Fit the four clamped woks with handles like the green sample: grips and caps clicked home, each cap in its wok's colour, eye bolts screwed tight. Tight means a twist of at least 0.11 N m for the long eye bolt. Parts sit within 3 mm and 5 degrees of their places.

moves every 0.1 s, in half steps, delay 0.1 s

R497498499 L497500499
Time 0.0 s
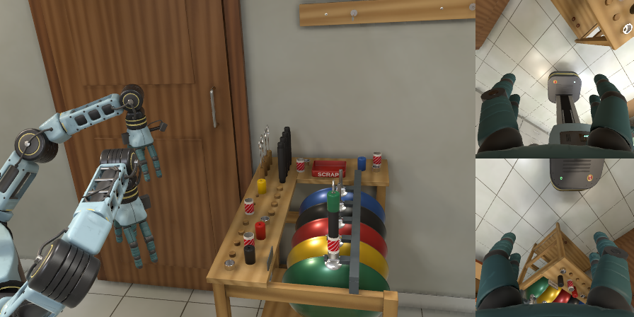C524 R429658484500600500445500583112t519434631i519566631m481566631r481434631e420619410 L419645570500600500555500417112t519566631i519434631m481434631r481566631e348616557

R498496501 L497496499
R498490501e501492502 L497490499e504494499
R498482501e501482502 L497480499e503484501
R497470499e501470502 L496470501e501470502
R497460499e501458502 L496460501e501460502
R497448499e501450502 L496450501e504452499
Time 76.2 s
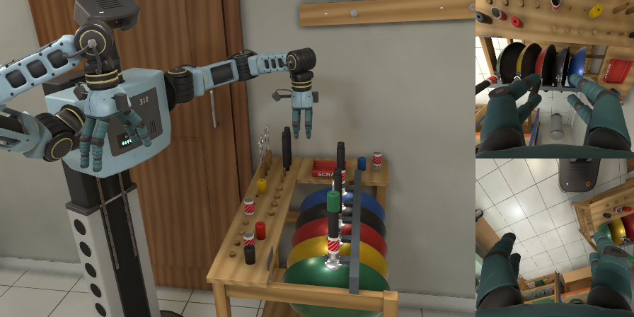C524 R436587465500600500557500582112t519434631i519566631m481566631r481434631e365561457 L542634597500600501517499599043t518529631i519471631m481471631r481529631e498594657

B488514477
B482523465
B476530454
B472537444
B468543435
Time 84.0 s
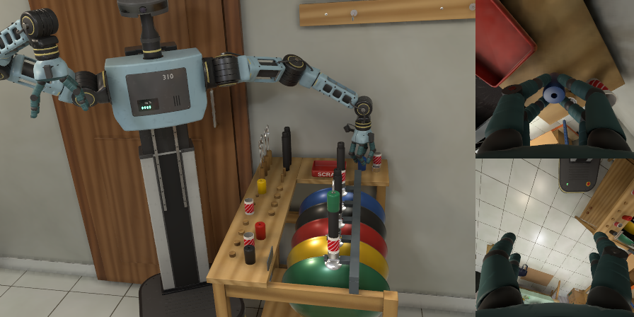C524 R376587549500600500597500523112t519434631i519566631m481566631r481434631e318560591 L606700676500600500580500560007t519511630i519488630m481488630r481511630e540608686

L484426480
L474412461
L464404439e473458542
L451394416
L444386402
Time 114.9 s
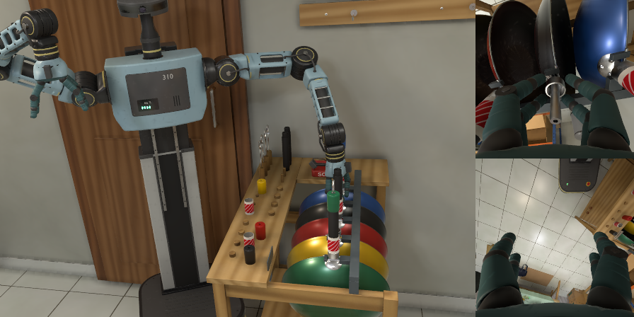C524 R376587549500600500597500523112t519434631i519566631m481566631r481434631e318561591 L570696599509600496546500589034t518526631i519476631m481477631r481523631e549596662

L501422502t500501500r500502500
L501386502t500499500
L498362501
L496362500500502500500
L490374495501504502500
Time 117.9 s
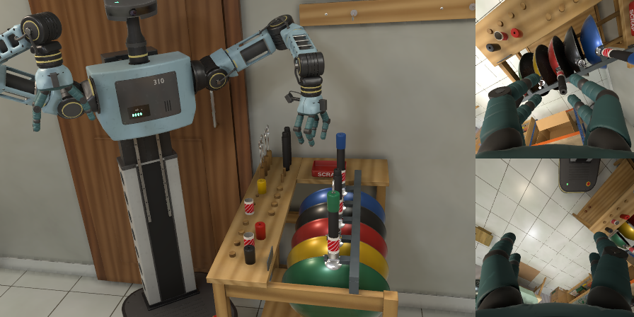C524 R389587522500600500590500544112t519434631i519566631m481566631r481434631e322561554 L547634582500600499564500577043t519529631i519470631m481471631r481529631e533568655

B540460579
B541459581
B542459582
B542459581
B541460579
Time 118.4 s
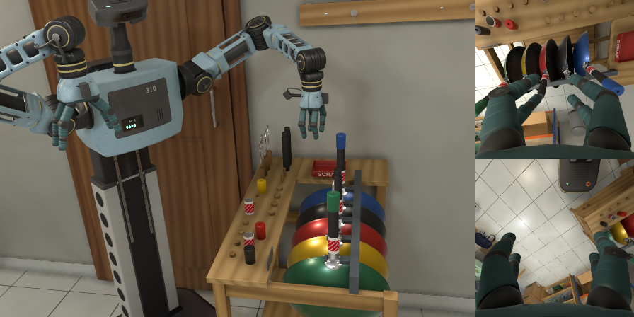C524 R415587491500600500573500568112t519434631i519566631m481566631r481434631e341561504 L549634594500600500539500592043t519529631i519470631m481471631r481529631e515568661

B538462575
B535465569
B532468562
B528472554
B522476546
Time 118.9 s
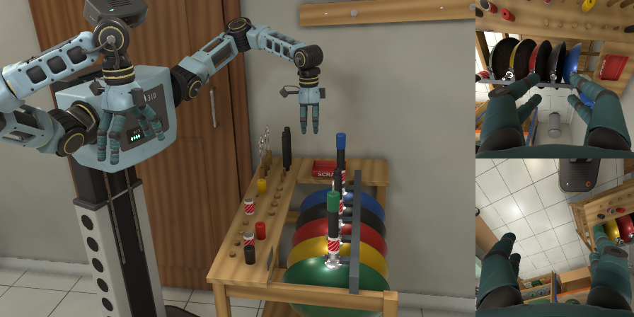C524 R444588472500600500553500585112t519434631i519566631m481566631r481434631e371561464 L548634605500600500514500599043t519529631i519470631m481471631r481529631e497568662

B517481536
B512487525
B507493514
hold
hold
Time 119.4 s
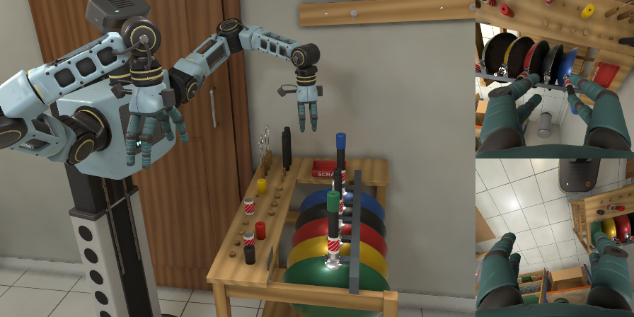C524 R457588466500600500544500590112t519434631i519566631m481566631r481434631e388561449 L547634610500600500504500600043t519529631i519470631m481471631r481529631e489568661

hold
hold
hold
L498502505500504500500
L494504519500510500500
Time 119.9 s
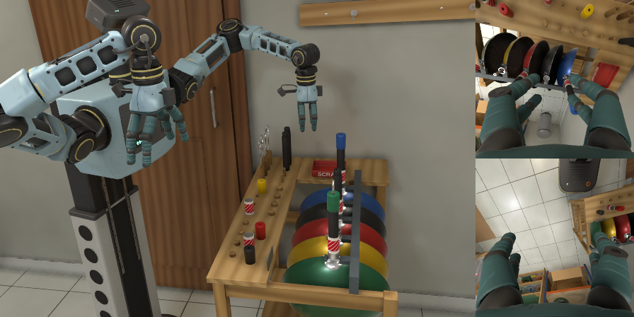C524 R457587467500600500544500590112t519434631i519566631m481566631r481434631e388561449 L547634610500600500504500600043t519529631i519470631m481471631r481529631e489568660

L488512552500526500500
L483520579500538500500
L480526595500548500500e459590562
L480530593503552501500e455566551
L478530589503552501500e451512534
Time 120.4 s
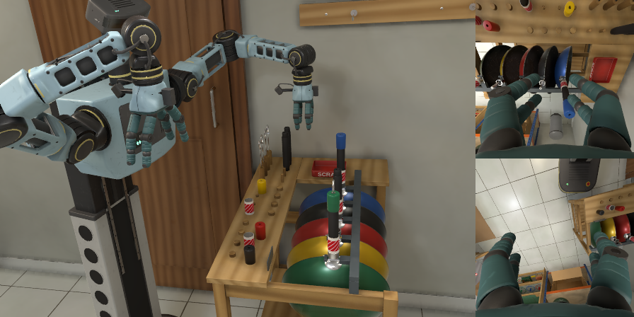C524 R457587467500600500544500590112t519434631i519566631m481566631r481434631e388561449 L545637623500600499525501597043t519529631i519470631m481471631r481529631e484578669

L476532601503558501500
L470536629503568501500
L466542652502578499500
L464546665502584499500
L466548669502588499500
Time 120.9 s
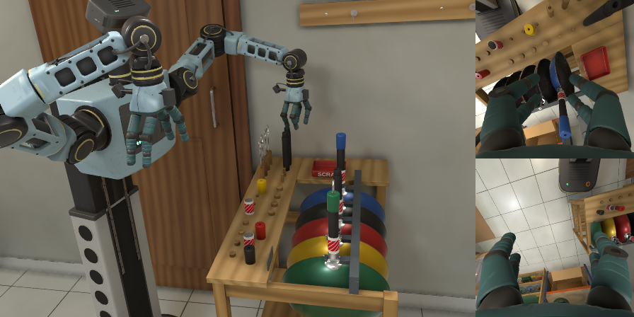C524 R457588467500600500544500590112t519434631i519566631m481566631r481434631e388561449 L540645647500600499567501575043t519529631i519470631m481471631r481529631e472573674

L466548669502588499500
L470544657502582499500
L471538637502574499500
L476530605502558499500
L482520571502540499500
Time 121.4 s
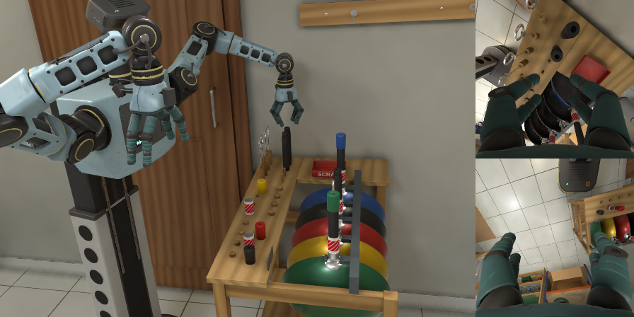C524 R457587467500600500544500590112t519434631i519566631m481566631r481434631e388561449 L534655679500600499596500526043t519529631i519470631m481471631r481529631e463571676

L491510540502522499500
hold
L498500505503504501500
hold
hold
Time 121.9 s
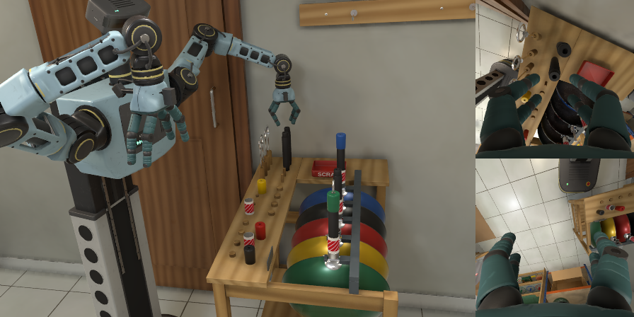C524 R457587467500600500544500590112t519434631i519566631m481566631r481434631e388561449 L533657686500600500599500513043t519529631i519470631m481471631r481529631e463572677

hold
hold
L497498499
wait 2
Le493510505
Le485528512
Le481544518
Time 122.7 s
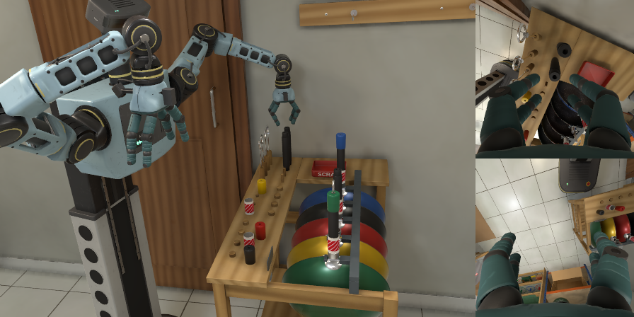C524 R457587467500600500544500590112t519434631i519566631m481566631r481434631e388561449 L533657686500600500599500513043t519529631i519470631m481471631r481529631e462573677

Le479552519
Le483556517
Le484556515
Le487552511
Le488550509
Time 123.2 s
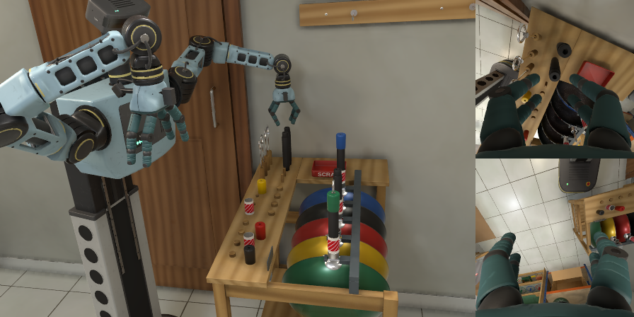C524 R457587467500600500544500590112t519434631i519566631m481566631r481434631e388561449 L533657686500600500599500513043t519529631i519470631m481471631r481529631e459583680

Le492554507
Le489554504
Le493550505
hold
hold
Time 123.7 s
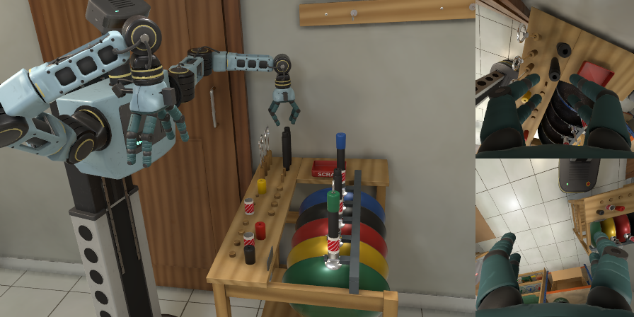C524 R457587467500600500544500590112t519434631i519566631m481566631r481434631e388561449 L533657686500600500599500513043t519529631i519470631m481471631r481529631e457593682

hold
hold
hold
L497512499t500495500i500505500m500505500r500495500
L497528499
L496552500t500495500i500505500m500505500r500495500
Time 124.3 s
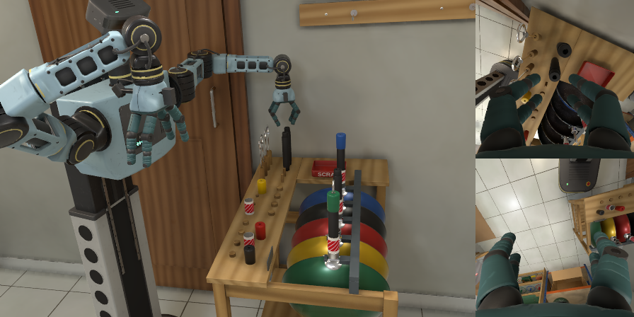C524 R457587467500600500544500590112t519434631i519566631m481566631r481434631e388561449 L533658686500600500599500513038t519527631i519472631m481473631r481527631e457595682

L496570500499500498500t500495500i500505500m500505500r500495500
Re499500498 L496588500t500495500i500505500m500505500r500495500e512510498
L497600499t500495500i500505500m500505500r500495500e519514495
L496600500t500495500i500505500m500505500r500495500
L496592500t500495500i500505500m500504500r500495500
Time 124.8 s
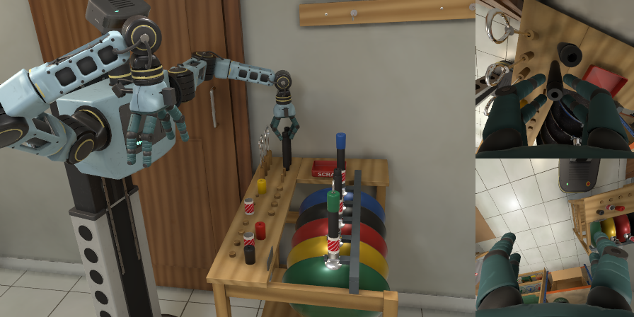C524 R457587467500600500544500590112t519434631i519566631m481566631r481434631e388561449 L533674686500600499599500513023t519519631i519480631m481480631r481520631e459596681

L496568501t500495500i500505500m500504500r500495500
L496544501502500499500t500495500i500505500m500504500r500495500
L498520501t500495500i500505500m500504500r500495500
L497508499t500495500i500505500m500504500r500495500
Lt500495500i500505500m500504500r500495500
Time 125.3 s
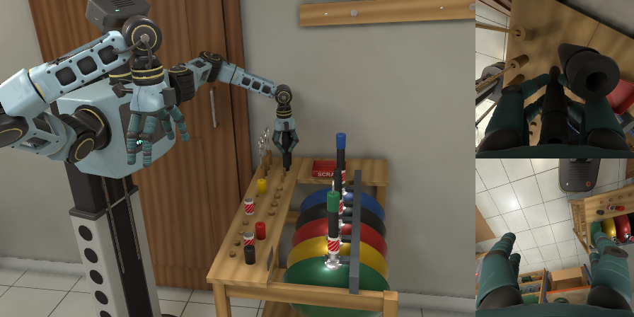C524 R457587467500600500544500590112t519434631i519566631m481566631r481434631e388561449 L532686686500600500599500513008t519511631i519487631m481486631r481513631e464597680

Lt500495500i500505500m500504500r500495500
Lt500495500i500505500m500504500r500495500
Li500505500m500505500r500499500
Lt500499500i500505500m500505500r500501500
L497494499m500506499
